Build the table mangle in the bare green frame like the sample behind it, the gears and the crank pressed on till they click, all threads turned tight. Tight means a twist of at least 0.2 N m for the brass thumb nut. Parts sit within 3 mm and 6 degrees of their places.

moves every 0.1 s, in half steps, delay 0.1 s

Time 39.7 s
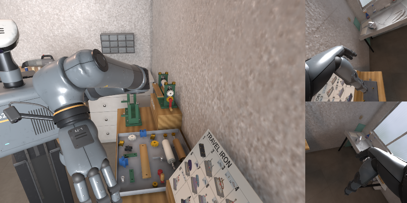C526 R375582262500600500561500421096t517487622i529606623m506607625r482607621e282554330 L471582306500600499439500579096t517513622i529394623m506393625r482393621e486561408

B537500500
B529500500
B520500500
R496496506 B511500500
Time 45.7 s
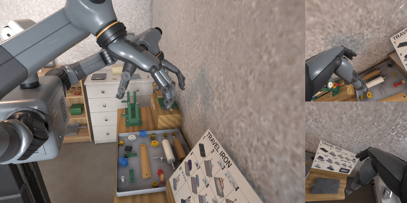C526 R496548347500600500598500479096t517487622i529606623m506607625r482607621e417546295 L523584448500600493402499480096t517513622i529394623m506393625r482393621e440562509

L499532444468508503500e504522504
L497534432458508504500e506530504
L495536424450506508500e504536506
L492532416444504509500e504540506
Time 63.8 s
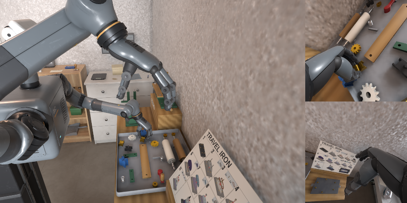C526 R496548347500600500598500479096t517487622i529606623m506607625r482607621e417546295 L487687495483599503404483520022t517471623i525433625m506432625r486437621e384634518

L495434512500510500500
L489434532500524500500
L482436551498536500500
L477436565498546500500
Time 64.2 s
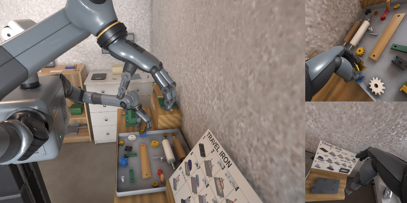C526 R496548347500600500598500479096t517487622i529606623m506607625r482607621e417546295 L486674499484599505407483532022t517471623i525433625m506432625r486437621e384628522

L473432571500550500500
L473432571500552500500
L473432571500552500500
L475432573500552502500
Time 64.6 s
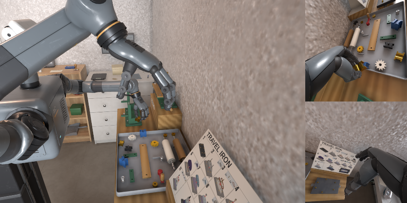C526 R496548347500600500598500479096t517487622i529606623m506607625r482607621e417546295 L480660514488599510424484564022t517471623i525433625m506432625r486437621e381616529

L475432573500552502500
L473432573500552500500
L475438569500548500500
L477446559500542502500
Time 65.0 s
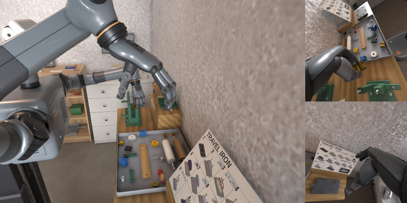C526 R496548347500600500598500479096t517487622i529606623m506607625r482607621e417546295 L474645529493599514454484587022t517471623i525433625m506432625r486437621e383608533

L482458545500534502500
L486472533500524502500
L489484528500518502500
L489492530500520502500
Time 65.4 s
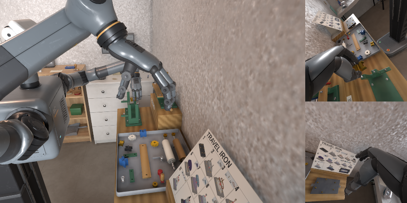C526 R496548347500600500598500479096t517487622i529606623m506607625r482607621e417546295 L471637538496599515475485596022t517471623i525433625m506432625r486437621e387603534

L489510528500518500500e506482504
L493536516502510500500e496492502
L498548506502504500500e498504500
L500542500
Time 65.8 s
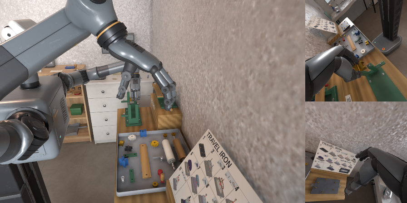C526 R496548347500600500598500479096t517487622i529606623m506607625r482607621e417546295 L469642543497599516485484598022t517471623i525433625m506432625r486437621e388601534

L500524500
L498510498
L498502500
L500500500
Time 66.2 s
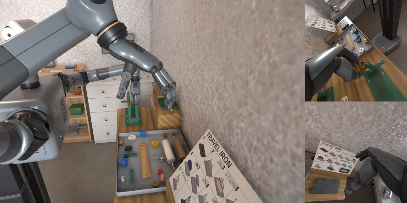C526 R496548347500600500598500479096t517487622i529606623m506607625r482607621e417546295 L469647543497599516485484598022t517471623i525433625m506432625r486437621e387603534

hold
hold
hold
L500498500498500500500t501492498i500507498
L498500500494498500500
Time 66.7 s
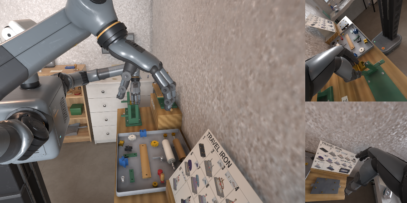C526 R496548347500600500598500479096t517487622i529606623m506607625r482607621e417546295 L470647543497599516485484598022t517471623i525433625m506432625r486437621e388603534

L500502500494498500500
L500506500494498500500
L500508500494498500500
L500510500
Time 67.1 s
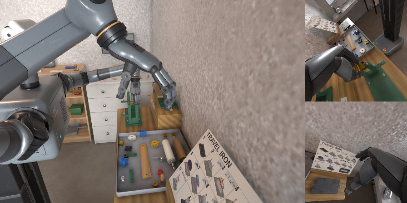C526 R496548347500600500598500479096t517487622i529606623m506607625r482607621e417546295 L469648543497599511484489598022t517471623i525433625m506433625r486437621e388604534

L500510498
L500510498
hold
hold
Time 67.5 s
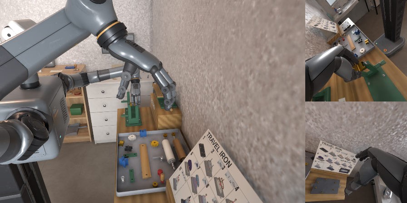C526 R496548347500600500598500479096t517487622i529606623m506607625r482607621e417546295 L470650543497599510483490598022t517471623i525433625m506433625r486437621e388605533

hold
L498514500
L498530500
L500546500
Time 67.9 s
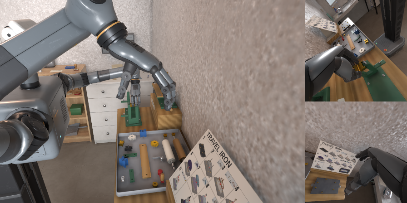C526 R496548347500600500598500479096t517487622i529606623m506607625r482607621e417546295 L469652543497599510483490598022t517471623i525433625m506433625r486437621e388605533

L500554502r500502499
L498556500504500502500
L500552500508500502500
L500542498516500503500
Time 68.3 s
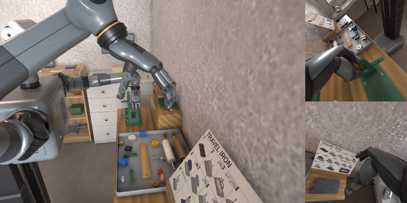C526 R496548347500600500598500479096t517487622i529606623m506607625r482607621e417546295 L469664543497599512484488598022t517471623i525433625m506433625r486438620e388610532

L500534496524500503500r500501500
L498528496524500503500
L498524498518500503500
L500524500510500500500
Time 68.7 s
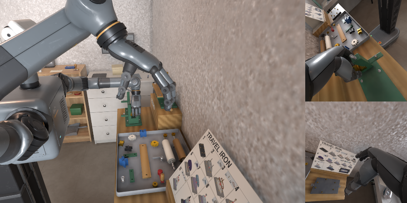C526 R496548347500600500598500479096t517487622i529606623m506607625r482607621e417546295 L470670542494596527484473595022t517472623i525434624m506433624r486438621e388611531

L500522502504500500500
L500514502
hold
hold
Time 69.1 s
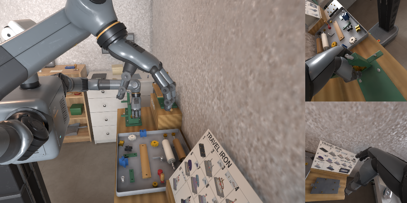C526 R496548347500600500598500479096t517487622i529606623m506607625r482607621e417546295 L470674542494595529484470594023t517472623i525434624m506433624r486438621e387612531

hold
Lt500495499i500503499m500502499
Lt500499500i500501500m500501500
Lt500501500i500499500m500499500r500499500
Lt500502500i500498500m500498500r500498500
Lt500502500i500498500m500497500r500497500
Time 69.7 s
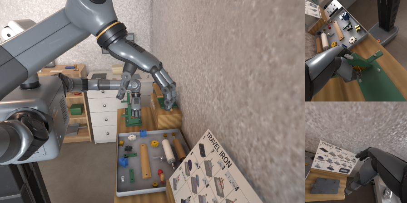C526 R496548347500600500598500479096t517487622i529606623m506607625r482607621e417546295 L470674542494595529484470594024t516473623i525433624m506432624r486437621e387612531

Lt500504500i500497500m500497500r500497500
Lt500504500m500497500r500497500
Lt500504500m500499500
hold
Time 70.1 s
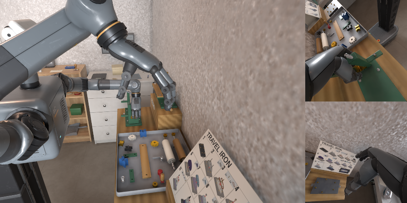C526 R496548347500600500598500479096t517487622i529606623m506607625r482607621e417546295 L469674543494595530484470594032t516477623i526430624m506428624r486433621e387612531

hold
Lt501501500
Lr500499500
Lr500496500
Lt500499500
hold
L500494500
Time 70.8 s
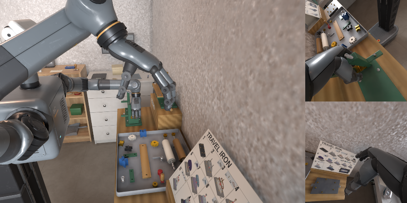C526 R496548347500600500598500479096t517487622i529606623m506607625r482607621e417546295 L470674543494595530484470594033t517479623i526430624m506429624r485430621e387612531

L500482500
L500468500496500500500
L500462502488500497500i500499500r500499500
L498460504480500497500
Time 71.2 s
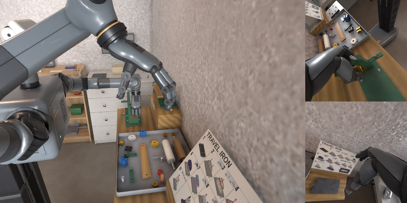C526 R496548347500600500598500479096t517487622i529606623m506607625r482607621e417546295 L470669543494596527484472595033t517478623i526430624m506429624r485429621e387611531

L498458506476500497500t500501500i500499500m500499500r500499500
L500448506478500497500
L500434504484498497500
L500422500
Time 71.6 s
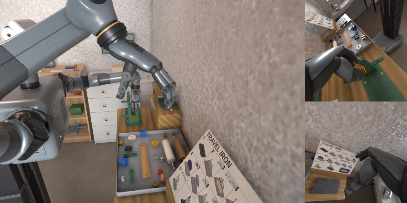C526 R496548347500600500598500479096t517487622i529606623m506607625r482607621e417546295 L469659543497599512484488598034t517479623i526429624m506428624r485428621e388609532

L500418498498500500500i500499500e502464510
L500426498
L500448500
L500474500
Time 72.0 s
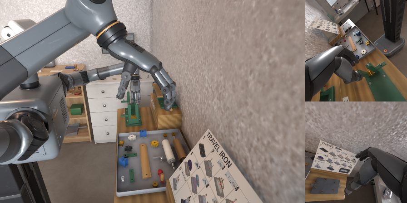C526 R496548347500600500598500479096t517487622i529606623m506607625r482607621e417546295 L469643543498599510483489598035t517479623i526428624m506428624r485428621e388603534

L500490502
hold
L500500500
hold
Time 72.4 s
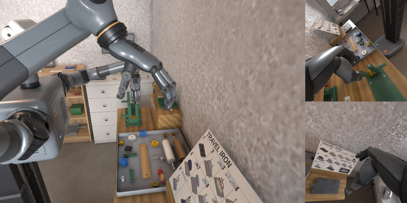C526 R496548347500600500598500479096t517487622i529606623m506607625r482607621e417546295 L469641543497599510483490598035t517479623i526428624m506428624r485428621e388601534

Li500499501m500501500
Lt500508501i501490502m500508496r500505498
Lt500520502i502479502m500521480r501518487
Lt500529499i503472499m500527462r502529468
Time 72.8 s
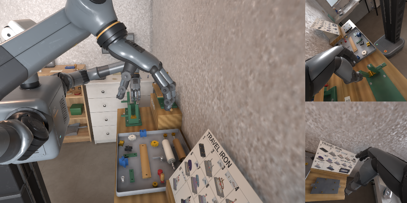C526 R496548347500600500598500479096t517487622i529606623m506607625r482607621e417546295 L469641543497599510483490598039t517482624i526422626m506433622r485431619e388601534

Lt500526497i502477497m500519457r501526455
Lm500507472r500513461
Lt500508498m500502490
Lm500500496
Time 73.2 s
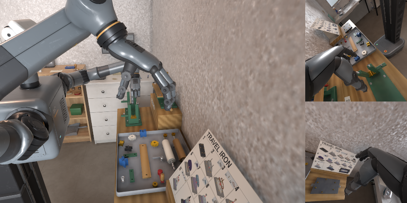C526 R496548347500600500598500479096t517487622i529606623m506607625r482607621e417546295 L469641543497599510483490598069t517511622i529395624m506456577r487460572e388601534

Lm500500498r500500497
hold
L498498492t500488502i499510501
L495496478500502502500t500482502i498515501
L488500455498502502500t500483501i499514501
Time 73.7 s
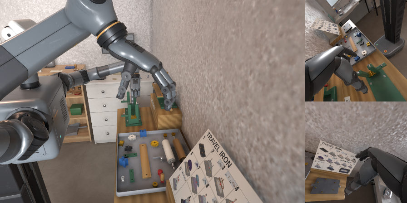C526 R496548347500600500598500479096t517487622i529606623m506607625r482607621e417546295 L469641542497599510483490598068t517511622i529397624m506456575r487460567e388601534

L483508429496504502500t500489500i499512500
L480524413494504504500t500489500i499512500
L478546411494504504500t500491500i499511500
L480560413494504504500i500501500m500500499
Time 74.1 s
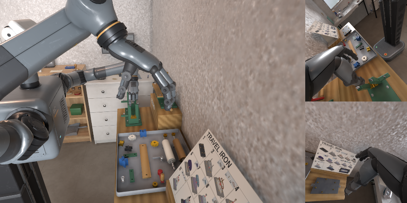C526 R496548347500600500598500479096t517487622i529606623m506607625r482607621e417546295 L466643529496600508486491599040t517492624i527416625m506456575r487460567e383603534

L480566413494504504500t501491499i500503500m500500497r500499498
L480566413494504504500t500499500m500500499r500499500
L480566413494504504500t500501500i500505500
L480566413494504504500i500501500m500500502r500500501e490528490
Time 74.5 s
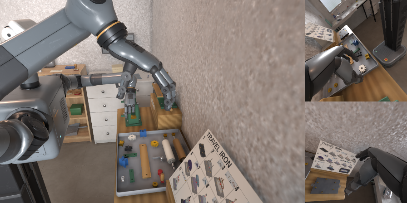C526 R496548347500600500598500479096t517487622i529606623m506607625r482607621e417546295 L462656510493600505489495599028t517483623i526421625m506456573r487459566e378609532

L480566413494504504500
L480564419494504502500
L481566427494504502500
L486560447
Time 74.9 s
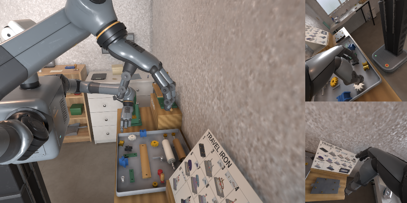C526 R496548347500600500598500479096t517487622i529606623m506607625r482607621e417546295 L457671491490599501492498600030t517486624i526422625m506456575r487459567e377616529

L493546472
L498530492
L500514500
hold
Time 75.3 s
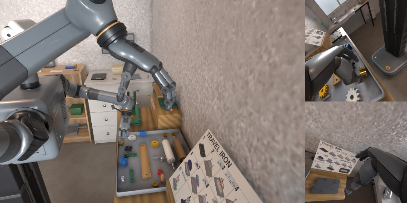C526 R496548347500600500598500479096t517487622i529606623m506607625r482607621e417546295 L455681484489599500493500600030t517486624i526422625m506456575r487459567e377621527

hold
hold
L500500500
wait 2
L500508500
L500518500
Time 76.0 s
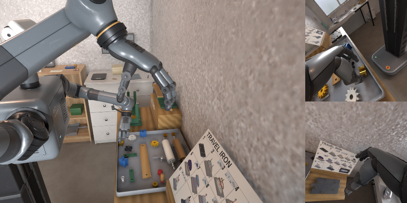C526 R496548347500600500598500479096t517487622i529606623m506607625r482607621e417546295 L456681484490599499493500600030t517486624i526422625m506456575r487459567e377621526

L502528502500502502500
L502534502
L500530500
L500522500
